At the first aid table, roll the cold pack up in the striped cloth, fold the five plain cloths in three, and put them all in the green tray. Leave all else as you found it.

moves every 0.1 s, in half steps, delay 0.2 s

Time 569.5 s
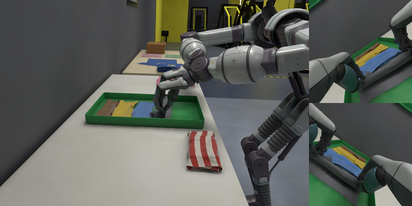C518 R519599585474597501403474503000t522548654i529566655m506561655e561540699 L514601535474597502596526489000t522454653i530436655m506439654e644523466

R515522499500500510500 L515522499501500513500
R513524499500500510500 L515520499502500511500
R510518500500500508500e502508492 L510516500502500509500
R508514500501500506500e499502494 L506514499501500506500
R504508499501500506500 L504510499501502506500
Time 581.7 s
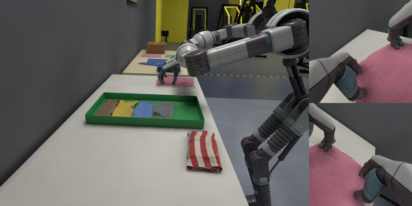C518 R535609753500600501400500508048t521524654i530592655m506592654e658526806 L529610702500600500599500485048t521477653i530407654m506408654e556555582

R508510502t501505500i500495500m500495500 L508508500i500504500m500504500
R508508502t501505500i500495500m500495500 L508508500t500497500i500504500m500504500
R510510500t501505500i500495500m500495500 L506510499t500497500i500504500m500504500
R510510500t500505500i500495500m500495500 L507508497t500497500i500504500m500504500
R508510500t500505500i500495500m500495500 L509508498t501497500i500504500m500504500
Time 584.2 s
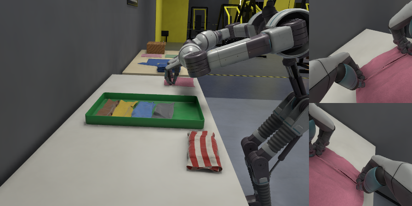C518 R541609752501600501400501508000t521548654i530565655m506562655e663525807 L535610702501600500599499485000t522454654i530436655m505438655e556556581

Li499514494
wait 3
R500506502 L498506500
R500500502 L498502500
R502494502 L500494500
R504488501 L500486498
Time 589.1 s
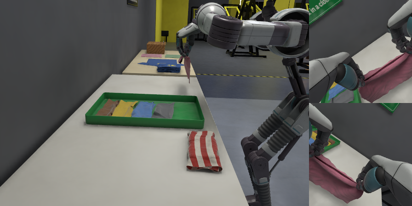C518 R550550681500600500400500504000t521549654i530565655m506561654e610516787 L546551631500600501599500488000t522452654i530435655m506440654e574514510

R503498408e416490427 L499498407
R501500408e419490424 L501498408
R500498410 L499498407
R500500410 L498502409
R500498410 L498500409
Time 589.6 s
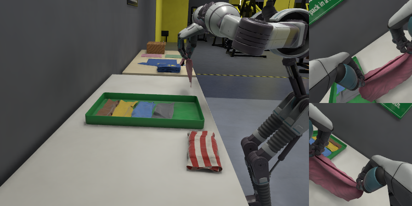C518 R550550655501600500400501504000t521549654i530565655m506561654e588514768 L546551604500600500599500488000t522452654i530435655m506440654e596515488

R498500409e438490412 L498500409
R500500410e446476414 L498498409
R500500410e454452414 L498498409
R500498412e460454417 L500500412
R500500412e462472415 L498502411
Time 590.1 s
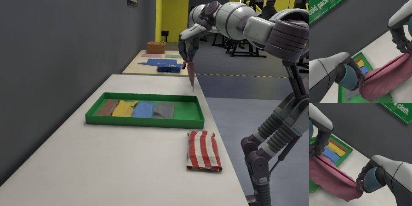C518 R549549632501600500400501504000t521549654i530565655m506561654e573508745 L545550581500600500599500488000t522452654i530435655m506440654e620516473

R497506413e466480416 L497504413
R495510413e473462414 L495508413
R497516415e476468415 L497518413
R499520416e478486417 L497522413
R497528413 L497528413
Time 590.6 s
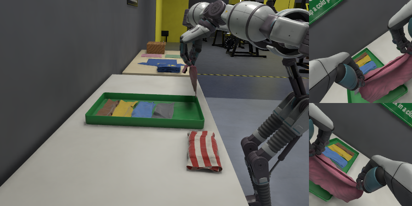C518 R548551609501600501400501505000t521549654i530565655m506561654e564500722 L544552558500600501599500488000t522452654i530435655m506440654e643515466

R497532415 L494530417
R497530423 L495530423
R496526436e490512436 L497524434
R497520452e494508454 L499518451
R499514467e497504470 L497512467
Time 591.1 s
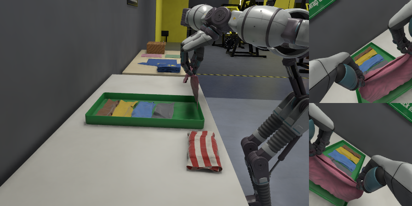C518 R547558590501600501400501505000t521549654i530565655m506561654e559503701 L543559539500600501599500488000t522452654i530435655m506440654e660514463

R500506484e498506481 L498506483
Re499504496 L499504496
hold
hold
hold
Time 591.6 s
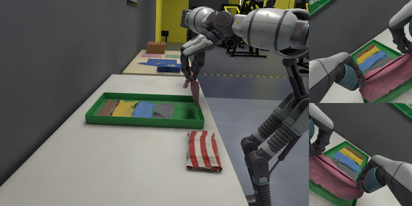C518 R547560584500600500400500504000t521549654i530565655m506561654e559504697 L543562533500600501599500488000t522452654i530435655m506440654e664514463

hold
hold
hold
hold
R500500500
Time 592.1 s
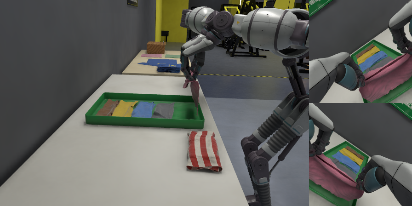C518 R547560584500600500400500504000t521549654i530565655m506561654e559504697 L543562533500600501599500489000t522452654i530435655m506440654e664514463

hold
R500502500 L500502500
R498508500 L498506500
R498514500 L498514500
R496522501 L496522499
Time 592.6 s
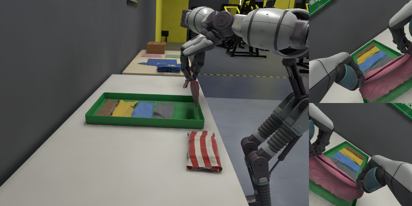C518 R547561584500600500400500504000t521549654i530565655m506561654e559504697 L543562533500600501599500489000t522452654i530435655m506440654e663514463

R494528501 L492528500
R490534500 L490532500498500502500
R488536499 L488536499
R487538501e499516504 L488538499
R485536501e499514504 L484536500
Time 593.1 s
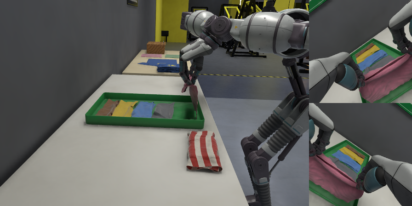C518 R545567584500600500400500504000t521549654i530565655m506561654e559509697 L541568533500600500599500488000t522452654i530435655m506440654e662514463

R484536500500500502500e499516504 L484534500500498500500
R482534500e499518504 L482534500
R477530501 L477530501
R475530502 L473530500
R473530502 L473530502
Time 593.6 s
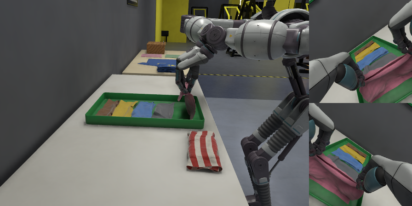C518 R541576584500600500400500504000t521549654i530565655m506561654e558513697 L537578533500600500599500489000t522452654i530435655m506440654e657516463

R473528502 L473530502
R473528502 L473528502
R475528502 L475526502
R477526503e501508506 L477524503
R481520502 L481520502
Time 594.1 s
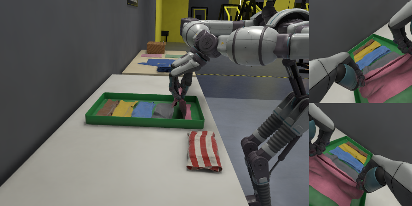C518 R533585584500600500400500504000t521549654i530565655m506561654e558518698 L530586534500600500599500489000t522452654i530435655m506440654e650518464

R485514501 L485516501
R494512501 L492512500
R498506502
hold
hold
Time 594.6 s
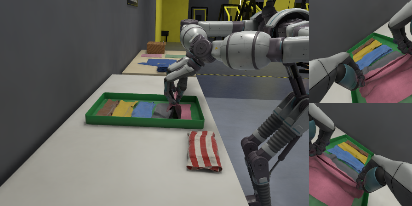C518 R530589585500600500400500504000t521549654i530565655m506561654e558519698 L526590534500600500599500489000t522452654i530435655m506440654e646519465

hold
hold
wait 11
R498504500 L498506500
R498508500 L498512502
R498512500500498500500 L498516502502502500500
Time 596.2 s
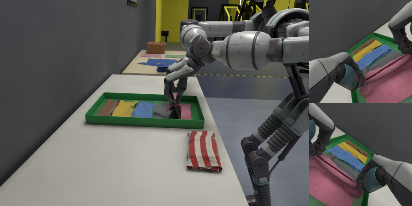C518 R530589585500600500400500504000t521549654i530565655m506561654e558519698 L526590534500600499599500489000t522452654i530435655m506440654e646519465

R500512500 L500516500502502502500
R510510500499500506500 L509514498501500506500
R521508499500500510500 L519512498502500511500
R527508498501500513500 L525510498501500513500
R529508498501500513500e498498489 L528510496501500513500
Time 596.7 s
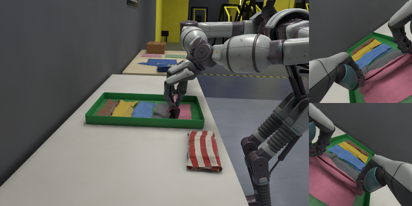C518 R532592585495600500400495504000t521549654i530565655m506561654e559521698 L528594534495600501599505489000t522452654i530435655m506440654e649519465

R531514499501500513500e499500487 L530514497501500513500
R530518497502500511500e499504485 L529516498502500511500
R530522497502500511500e500510484 L527518498502500511500
R528524496500500510500e499512485 L525522498502500511500
R525524498500500508500e499514485 L525524498502500509500
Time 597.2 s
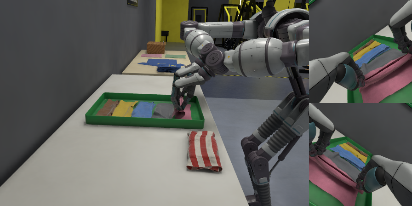C518 R540596584485599500401485503000t521549654i530565655m506561654e558522695 L535598533484599502598516489000t522452654i530435655m506440654e658516463

R525524500500500508500e501514486 L523522499500500508500
R523526499500500508500e501514486 L521524499500500508500
R521528499500500508500 L519524498500500508500
R517526498501500506500 L517526498501500506500
R513522499501500504500 L511520498501500506500
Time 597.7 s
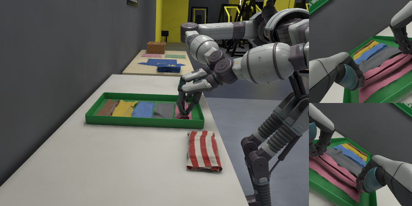C518 R545603584477597500403477503000t521549654i530565655m506561654e558526691 L540604533477597502597523489000t522452654i530435655m506440654e663515463

R508518500501500504500 L508516500501500504500
R506514501 L506512499502500502500
R504508501
hold
hold
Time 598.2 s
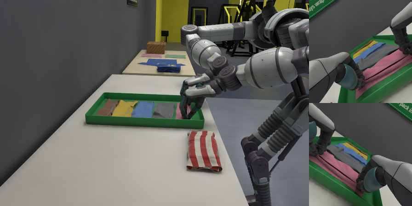C518 R547606584475597501403475503000t521549654i530565655m506561654e559529689 L542607533474597503596526489000t522452654i530435655m506440654e665515463

L500502500
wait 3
R502500500t502520493i499487495m500496497 Lt501479493i500514495m500505497
Rt501509496i499496498m500504499 L502500498t500490496i500505498m500496499
R504498499t500494498i499509499m500513500 L504500499t500505498i500491499m500487500
R506498499t500486499i499511499m500517501 L506498499t499514499i499486499m500481501
R509496498t501484500i500515499m500515501 L508496500t500516500i499482500m500485500e513506499
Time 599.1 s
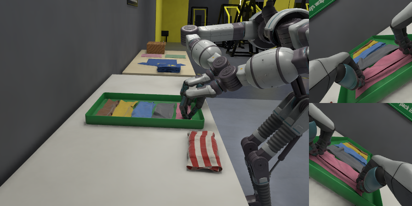C518 R547606583475597501403475503000t521548652i530569654m506569654e559529689 L542607532474597503596526489000t522452652i530431655m506432654e665514463

R508494500t500490501i500509500e499492494 L508494500t500510501i500491500m500491500e513502499
R508492500 L506492499i500498500m500497500
R506490499500500502500t500498501 L506492499
R504494499 L504494499
R504494499t500499500 L502492498
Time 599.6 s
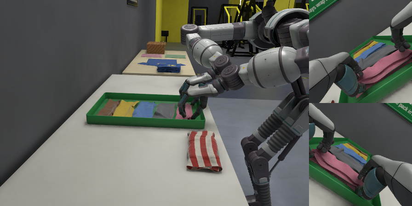C518 R549604583474597501403474503024t521536653i530581654m506581655e559528688 L544605532474597503596526489025t522465653i530419655m506420654e668514463

R502494500 L502494498
R502496500 L502496500
hold
hold
L500500500
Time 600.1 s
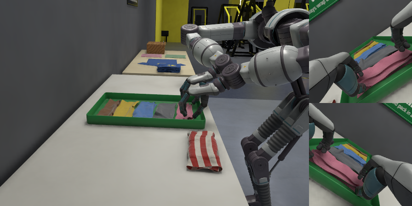C518 R550603583474597501403474503025t521536653i530581654m506581655e559528688 L545604532474597503596526489025t522465653i530419655m506420654e669514463

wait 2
R502496500 L502496500
R502492500 L502492500
R504486499 L504486499
R504484499 L506482499
R504478499 L506478499
R504476501e498482500 L504478501
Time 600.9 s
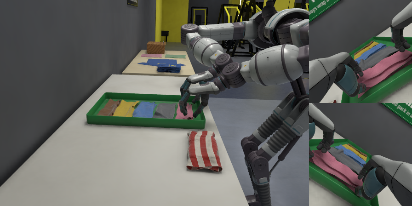C518 R550601583474597501403474503025t521535653i530581654m506581655e558527688 L545601532474597503596526489025t522465653i530419655m506420654e671513463

R502474500e498478500 L502474498
R502474500 L502474498
R502476500 L502476500
R502480498 L500480502
R500484498 L500486500
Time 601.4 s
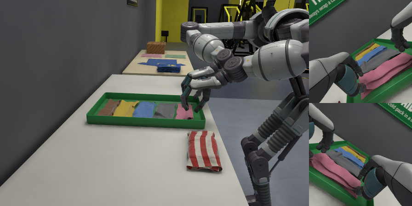C518 R551595583474597501403474503025t521535653i530581654m506581655e558523689 L546596532474597503596526489025t522465653i530419655m506420654e674511463

R498490500 L500490500
L500494500
R500498500
hold
hold
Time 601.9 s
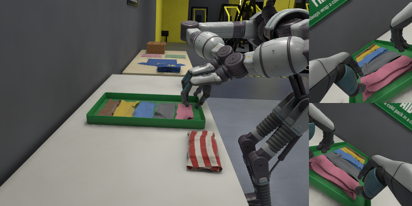C518 R551592583474597501403474503025t521535653i530581654m506581655e558522689 L546593532474597503596526489025t522465653i530419655m506420654e674510463

hold
B500502500
B500505500
B499508500
B499510500
B498513500
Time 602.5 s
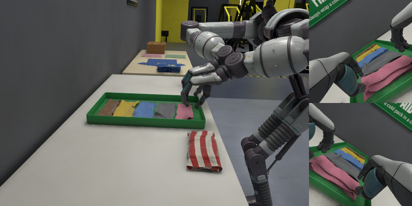C518 R551592582474597500403474503025t521535653i530581654m506581655e558522687 L546593531474597503596526489025t522465653i530419655m506420654e674510461

B498517500
B498520500
B498522500
B497525500
B497527500
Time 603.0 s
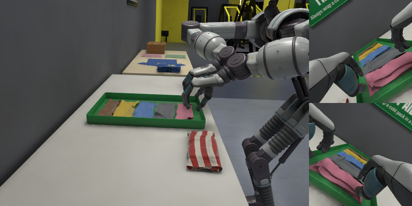C518 R551592571474597501403474503025t521535653i530581654m506581655e558522678 L547593520474597503596526489025t522465653i530419655m506420654e675510452

B496530499
B496532499
B496534500
B496535500
B496537500
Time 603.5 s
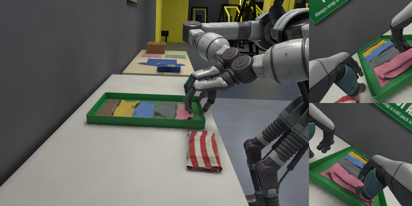C518 R552592555474597501403474504025t521535653i530581654m506581655e559522663 L547593504474597503596526489025t522465653i530419655m506420654e675510437

B496538499
B496539500
B496540500
B495542500
B495542499
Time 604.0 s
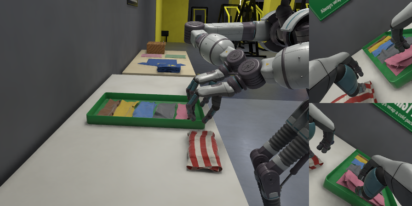C518 R552592535474597501403474504025t521535653i530581654m506581655e560522643 L547593484474597503596526489025t522465653i530419655m506420654e675510417

B495542500
B495542500
B495541500
B496541499
B496540500
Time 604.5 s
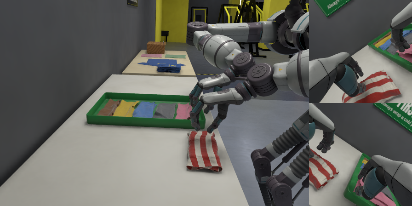C518 R553592513474597501403474504025t521535653i530581654m506581655e561522621 L548593462474597503596526489025t522465653i530419655m506420654e676510395

B496539500
B496538500
B496537499
L500500500 B496535499
B496533500
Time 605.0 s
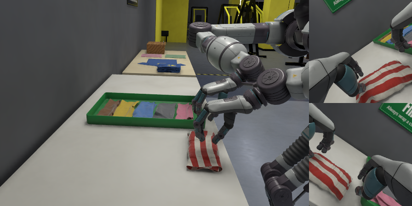C518 R553592495474597501403474504025t521535653i530581654m506581655e561522601 L548593445474597503596526489025t522465653i530419655m506420654e676510375

B496531500
B497529500
B497526500
B497523500
B498521500
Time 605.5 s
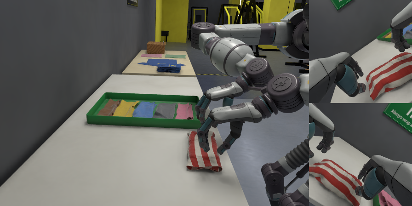C518 R554592478474597501403474504025t521535653i530581654m506581655e561522585 L549593427474597503596526489025t522465653i530419655m506420654e677510359

B498518500
B498516500
B498513500
B499509500
B500506500
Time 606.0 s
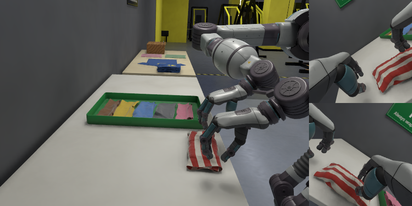C518 R554592470474597501403474504025t521535653i530581654m506581655e562522576 L549593419474597503596526489025t522465653i530419655m506420654e677510350

hold
hold
hold
hold
hold
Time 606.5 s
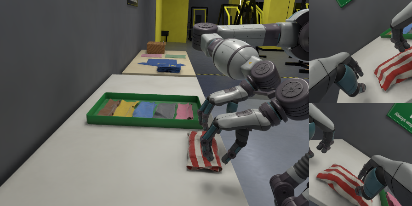C518 R554592469474597501403474504025t521535653i530581654m506581655e562522575 L549593418474597503596526489025t522465653i530419655m506420654e677510348

hold
hold
hold
R500500502498500498500t500497500i500503500m500503500 L500500502500500498500t500502500i500498500m500498500
R498498502t500494500i500506500m500506500 L499498506501502496500t500505500i500495500m500494500
R497498503497498495500t500491500i500509500m500509500 L498498510503502495500t500509500i500491500m500491500
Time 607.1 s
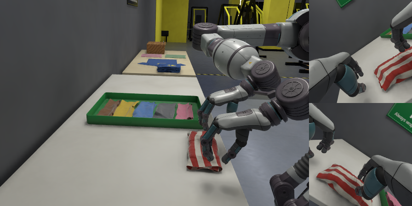C518 R554592469474597501403474504025t521535653i530581654m506581655e562522575 L549593418474597503596526489025t522465653i530419655m506420654e677510348

R495498505495498493500t500489500i500510500m500510500 L497498512504502493500t500511500i500490500m500490500
R494500509494498490500t500489500i500511500m500511500 L494500515504504491500t500511500i500489500m500489500
R492498508492498490500t500489500i500511500m500511500 L496500519505504489500t500511500i500489500m500489500
R492498508492498490500t500489500i500511500m500511500 L495500521507504489500t500511500i500489500m500489500
R492498508492498490500t500488500i500511500m500511500 L496498519507504489500t500511500i500489500m500489500
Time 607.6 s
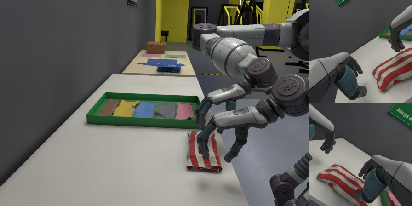C518 R553591470481598496402481503057t521520653i530597654m506597655e562523581 L548593422482598507597519487055t521480653i530404655m506404654e673511348

R494500509492496490500t500488500i500511500m500511500 L495498521507504489500t500511500i500489500m500489500
R494500509492496490500t500488500i500511500m500511500 L495498521507504489500t500512500i500489500m500489500
R494500509492498490500t500489500i500511500m500511500e504504536 L495500523505504489500t500512500i500489500m500489500
R493500511492498490500t500489500i500511500m500511500e505502534 L495500523505504489500t500512500i500489500m500489500
R494500509492498490500t500492500m500508500 L495500523507504489500t500509500i500492500m500491500
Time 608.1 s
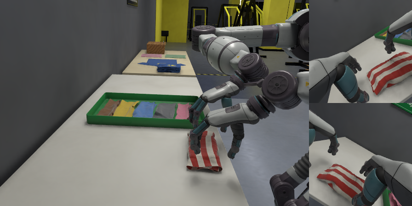C518 R552591472490599489401490502093t521502653i530615654m506614655e563525590 L548592428492599513598510484091t521498654i530386655m506386654e667513348

R491500510492498490500 L495500521507504489500m500495500
R492498508492498490500 L494498525507504489500
R493500511492498490500 L496500526505504489500
R494502509 L496502526504502493500
R494504509498498498500 L498502528
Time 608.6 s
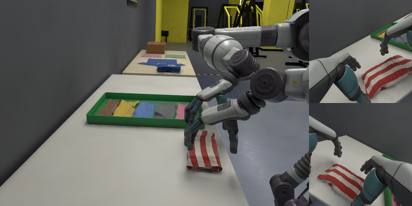C518 R550591474499598482400499501108t521494653i530622654m506622655e565527598 L547592434502598518598501481108t521507654i530378655m506378654e660516349

R494506509 L498506528
R496508509 L498508528
R496510509 L497510532
R496512509 L497512532
R494512509 L497512530
